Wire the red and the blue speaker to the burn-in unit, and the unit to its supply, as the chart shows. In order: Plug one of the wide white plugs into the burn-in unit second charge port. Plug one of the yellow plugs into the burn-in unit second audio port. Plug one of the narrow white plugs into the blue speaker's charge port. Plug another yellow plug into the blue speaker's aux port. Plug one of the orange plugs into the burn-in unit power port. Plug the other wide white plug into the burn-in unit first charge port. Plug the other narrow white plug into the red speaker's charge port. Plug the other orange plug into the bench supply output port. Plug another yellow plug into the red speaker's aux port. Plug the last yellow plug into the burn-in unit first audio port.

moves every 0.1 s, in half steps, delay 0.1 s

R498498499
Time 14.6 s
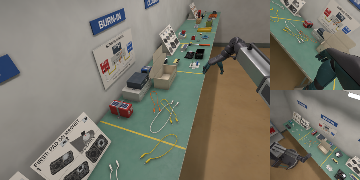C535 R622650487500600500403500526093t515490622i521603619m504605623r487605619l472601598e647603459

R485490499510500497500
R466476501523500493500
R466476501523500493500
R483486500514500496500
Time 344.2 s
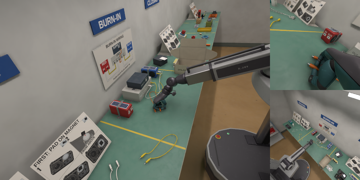C535 R520697454503597475400501491000t518534604i519557604m506536587r491531579l482532570e568640466

Rt500501500r500500499
Rt500503498i501496497m500499497r500499497l501500498
Rt500504497i501494496m500498496r500499496l501499496
R497504501m500498496r500499496l502499496
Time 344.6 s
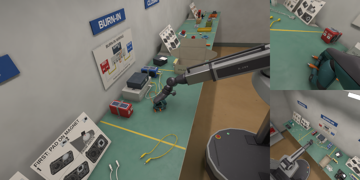C535 R520697454503597475400501491000t518536603i519556603m506536585r491531577l482532569e568640466

Rt499504498i501494497m500498496r500499496l502499496
Rm500498496r500499496l501500496
Rm500499496r500499496l501499496
Rm500499496r500499496l501499496
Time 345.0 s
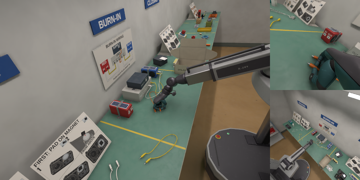C535 R520697454503597475400501491000t519537603i519556603m506533580r492530573l484531563e568640466

Rm500499496r500499496l501500496
R497504501489500501500m500499496r500499496
R497506501479502499500m500499496r500499496
R499506502471504498500m500499496r500500496l500500499
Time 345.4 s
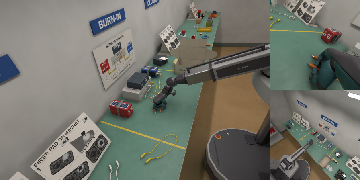C535 R520697454502596472400500492000t518537603i519557604m506532576r492529569l484530559e568640467

R499508502467504497500
R497508501469504498500m500500497r500500496l500500499
R498508499473504499500
R498506499482502498500
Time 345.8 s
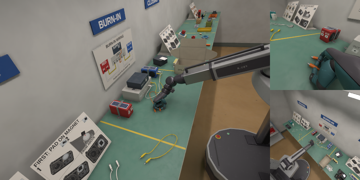C535 R520697454502587450400500495000t518537603i519557604m507532571r492528566l484531557e568646475

hold
hold
hold
R501498498t500507496i502490494m500501500r500501498l500500502
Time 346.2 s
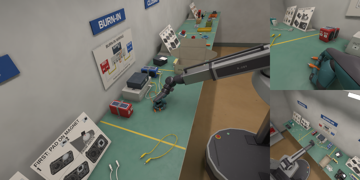C535 R520697453503584446400500496000t518537603i519557604m507532571r492528565l484531556e567647476

R501486498t501510494i503487492
R498470499l500500501
R497454501t500507495i501491494m500500499
R500440500t500504497i501495497
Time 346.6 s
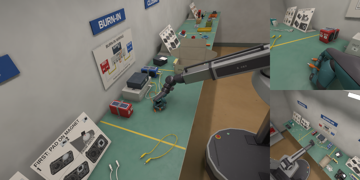C535 R520693453503584446400500495000t518537604i519555603m507533571r492529565l483531557e568644476

R500434500
R500442500
R499456502t501506495i500493496
R499476502t500504497i501494497
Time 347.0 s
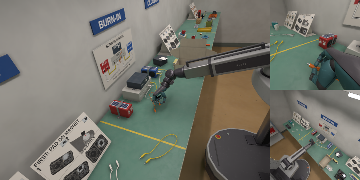C535 R520680453503584446400500496000t518537605i520555603m507533570r492529564l483531557e568633476

hold
hold
Rt500504496
R499502504499502502500
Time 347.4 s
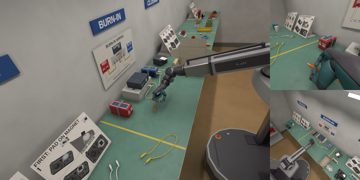C535 R520677453503584446400500495000t518537605i519555603m507533570r492529564l483531557e568630476

R501502515501512503500
R502502530504526501500
R503500541504538501500
R505500546505548504500t500505496i501494496
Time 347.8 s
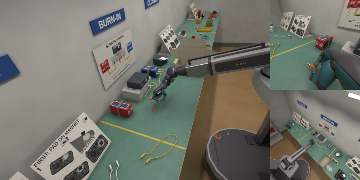C535 R520678457495585447400499509000t518537605i519555603m507533570r492529564l483531557e574630475

R507502547507556504500t501506495i502493495
R507502547509560503500t501507495i502491495
R506502544509560503500t501509494i502491494
R505502542509560503500t501510493i501489493
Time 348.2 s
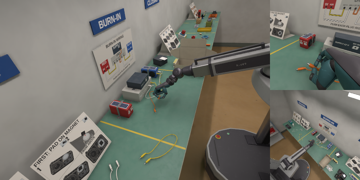C535 R521678468473587458412496548000t519537605i521555603m507533570r492529564l483531557e583630469

R504502537509558503500t501511492i502489492
R502500532509554505500
R500500532507552504500
R500502532508552503500
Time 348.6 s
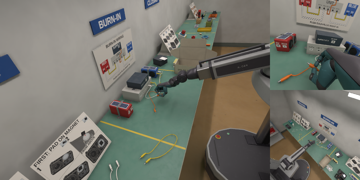C535 R522678475458587475435491576000t519537605i519555603m507533570r492529564l483531557e585630462

R498504535509554503500
R497504539509558503500
R495504539509562505500
R493504540511564506500
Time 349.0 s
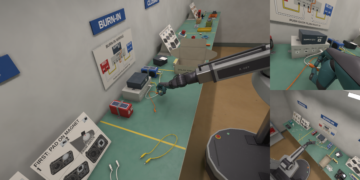C535 R522679483451587498470485594000t519537605i520555603m507533570r492529564l483531557e580632454

R491506544511564504500
R489510545509562503500
R484514545508560503500
R479516543508554503500
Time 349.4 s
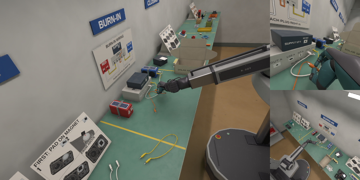C535 R520680493453584526515479597000t519537605i520555603m507533570r492529564l483531557e566637449

R476518538506544502500
R476520532504528499500
R480518523503514499500t500508494i502491494
R487510513t499504496i501494496r500500498l501500500
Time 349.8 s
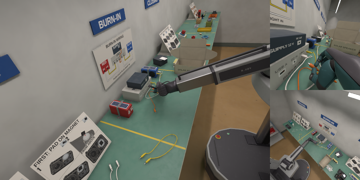C535 R516684503463582543545475586000t519537605i519555603m507533570r492529564l483531557e547644452

hold
hold
R492502504498500495500
R485504507495498490500
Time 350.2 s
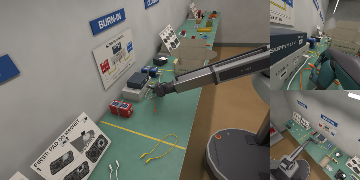C535 R515685503464582544546475585000t519537605i519555603m507533570r492529564l483531556e545644453

R479506512494498485500
R474506514493498483500
R474506514491498484500
R478504514492498487500
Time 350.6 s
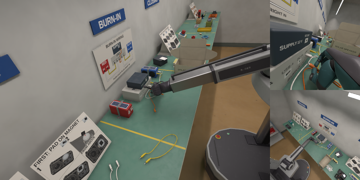C535 R511686505471587540543474587000t519537605i519555603m507533570r493529564l483531556e540643456

R483504511
R487502508499500497500
R489500507
R492500506
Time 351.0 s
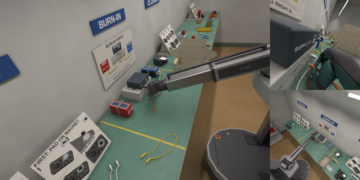C535 R507687507477590537541475588000t519537605i519555603m507533570r493529564l483531556e533642459

R494500504
R495500502
R495500502
R495500502
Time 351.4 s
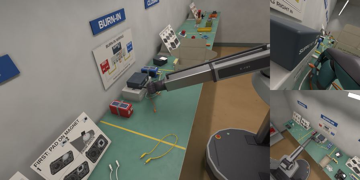C535 R506687508477590537541475588000t519537605i519555603m507533570r493529564l483531556e532643459

hold
hold
R499500502
hold
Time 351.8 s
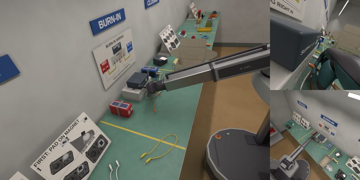C535 R505687508477590537541475588000t519537605i519555603m507533570r493529564l483531556e532643459

hold
hold
R499496504500496500500t499505496i502493495
R497492503498492499500i502492495
R495494502
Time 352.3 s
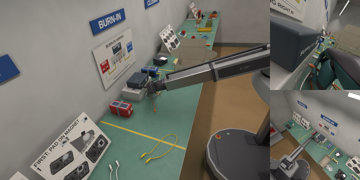C535 R505686509476590536538475589000t518537605i521556603m507533570r493529564l483531556e533642460

R495498502t500507495i500491494
R492502504499504502500t501509494i499490493
R492502504497508501500t502510493i500489492
Rt502509493i501490493
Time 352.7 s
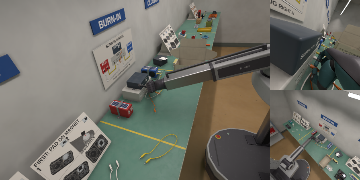C535 R504686509476590535540476589000t516537605i520555603m507533570r493529564l483531556e532641460

Rt503511492i502489493
R497500501499500502500t503512491i503488492
Rt503514489i503487491
Rt503515489i503486491
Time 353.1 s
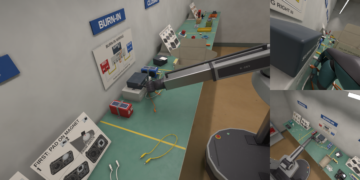C535 R504686509475590535541477588000t517537605i519555603m507532570r493529564l483531556e531641461

hold
Rt503515488i503487491
hold
Rt503517486i503486490
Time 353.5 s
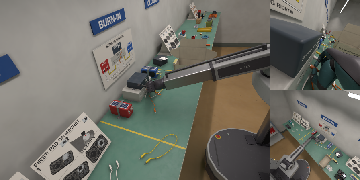C535 R504686509475590535541477588000t517537606i520554603m507533570r493529564l483531556e531641461

Rt504521482i504483486
R497498503t504522481
R494496504500502500500
R492498506t504522480i504484487
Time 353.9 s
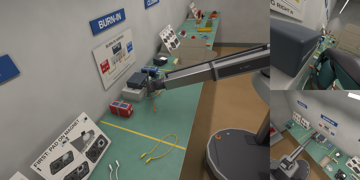C535 R504686509475590535542477588000t518541603i521549599m507533570r493529564l483531556e531641461

R492500506500504500500t503520485i503486489
R494500504499504502500
hold
hold
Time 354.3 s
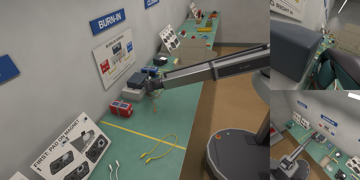C535 R502686510475590536544478587000t518541603i521549600m507533570r493529564l483531556e529640461

hold
Rt503519485i503487489
Rt503515488i503489491m500500499r499500498l500501499
Rt502510492i502493495m501499498r499499497l500500498
Rt501505496i501498498l500500497
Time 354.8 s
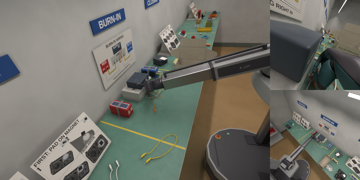C535 R502686510475590535544478587000t518541603i521550600m507532569r492528563l483531555e529640461

Rt500500499i500502501m500499498r500499497
Rt500499499i500503501m500501501r500501500l501500503
R502498501i499503501m500501504r500501501l500500503
R511494493t500497500i499505502m500501507r500500503l500500508
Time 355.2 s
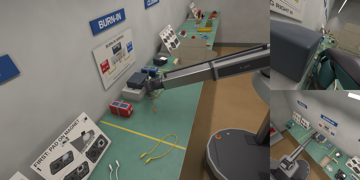C535 R502686510475590535544478587000t517539603i521552600m507532568r492528562l483531554e529640461

R522490486t500493502i499510503m499503510r500501507l500501512
R529486483497500503500t500490502i498513504m499504514r499502513l500502512
R529484483496500507500t500492502i498510503m499503511l500501506
R530484485492500512500t500496500l500501502
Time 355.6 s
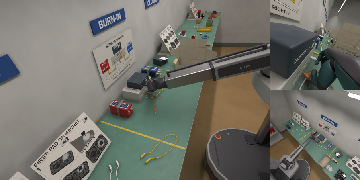C535 R508683506473590534544480588005t517530605i519565604m506536584r492530575l482532567e536637458

R530482487485500518500t500499499m500501503r500501503l500501502
R529482491483500519500r500501502l500501504
R524484491485500518500i499500500
R519490494489498513500
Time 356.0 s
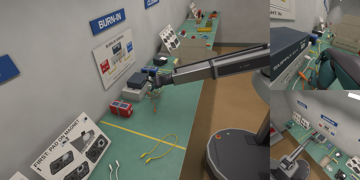C535 R513679503462589526546494589007t517529604i518566605m506536586r491531578l482532569e544632459

R512494496493498508500
R507496498
hold
Rt500501500
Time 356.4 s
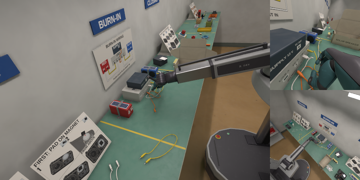C535 R515678502457588522545500589007t517529604i518566605m506536587r491531579l482532570e551629459

hold
R497502501500502500500
R490510503499508502500t500502499i500498499r500500499
R482520504501514503500t500501500i500499500
R472528503502518501500t500502499i500498499
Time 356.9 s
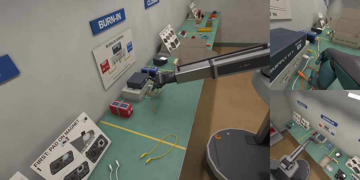C535 R514680502458587524550500587005t517531604i518565604m506536587r491531578l482532570e547631459

R465534503502522501500t500499500i500501500
R465534505501524503500t500499500
R468534506501524503500
R475530506499516502500
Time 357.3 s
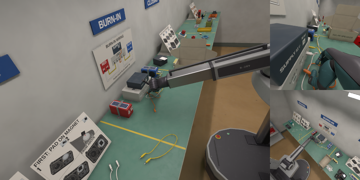C535 R507686503461586531562500578006t517531604i518566604m506537587r491531578l482532570e537637459

R483526507500508500500
R489524507
R492524506
R494522506
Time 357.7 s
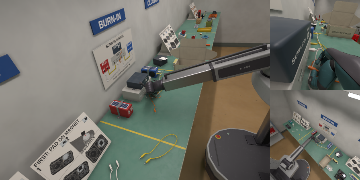C535 R504692505462586534567500574006t517530604i518566604m506537587r491531578l482532570e530643460

R496518505
hold
Ri500499500
hold
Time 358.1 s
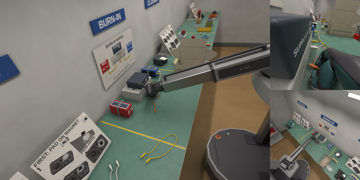C535 R503695505462586534567500574006t517530604i518566604m506537587r491531578l482532570e529646460

hold
hold
R499504502
R499506504t500501500i500499500
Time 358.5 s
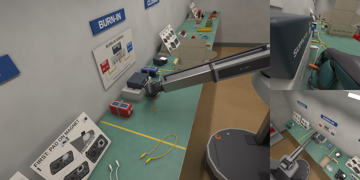C535 R503695505462586534567500575006t517530604i518565604m506537587r491531578l482532570e529646460

Rt500505501i500496500
R499502502
Rt500504500i500496500
Ri501495499
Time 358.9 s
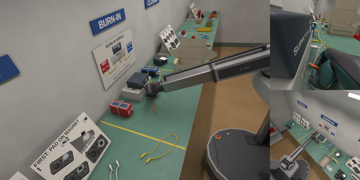C535 R503696505462586534567500575000t517534605i518562605m506537587r491531578l482532570e529646461

Rt500502499i501495499
Rt500502500i501495499
Rt500501499i500498499
Rt501505497i501494496m500498497r500499496l501499498
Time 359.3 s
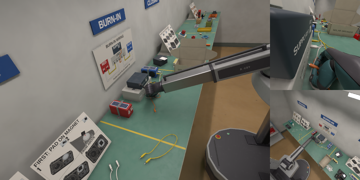C535 R503696505462586534567500574000t517535604i519558604m506537587r491531578l482532570e529646461

Rt501510495i502490494m500498496l501499496
Rt501510495i502490494m500498496r500499496l502499496
Rt501510495m500498496r500499496l502500496
Rm500498496r500499496l501500496
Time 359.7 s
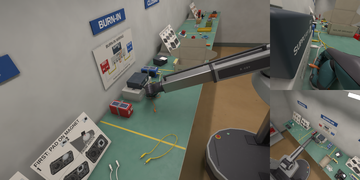C535 R503696505462586534567500575000t517536604i519557603m506534582r492530574l483531565e529646461

Rm500499496r500499496l501499496
Ri502490494m500499496r500499496l501499496
R500498500t502512493i503489492m500499496r500499496l501500496
R505492498t502515490i503485489m500499496r500499496
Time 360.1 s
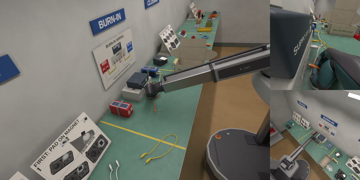C535 R503696505462586534567500574000t517537604i520557604m507533577r492529570l484530560e529646461

R510484495t502516490m500499496r500499496l500500498
R514480496m500499496r500500496
R513480498l500500499
R510484501506494496500m500500497r500500497
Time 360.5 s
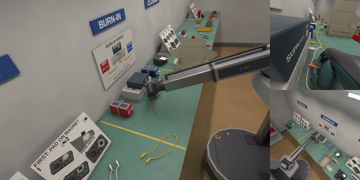C535 R506692504462586534567500575000t517537604i519556603m507531572r492528566l483531557e532643460

R508488503513490492500r500500497
R505488504519486488500
R506488506522482486500
R508488509522480486500
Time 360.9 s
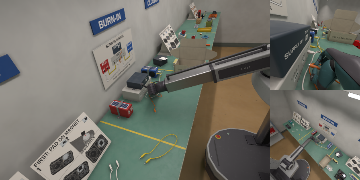C535 R507689505465585540560487579000t517537604i519557603m507532571r492528565l483531556e533644457

R508490507522482486500
R506490506518486489500
R504494506513490492500
R503496503510492495500
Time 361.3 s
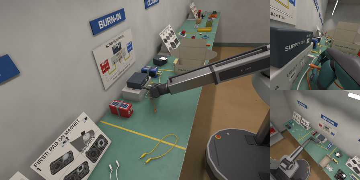C535 R509687507468582548547470583000t517537604i519557603m507532571r492528565l483531556e538647454

R501498503508494496500
R501498503
hold
hold
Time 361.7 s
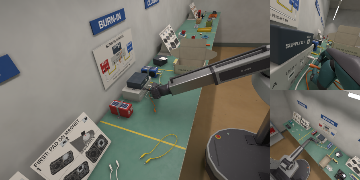C535 R509686507468581550544466583000t517537604i519557603m507532571r492528565l483531556e539648454

hold
hold
R497500501499504497500
R497502503496506494500
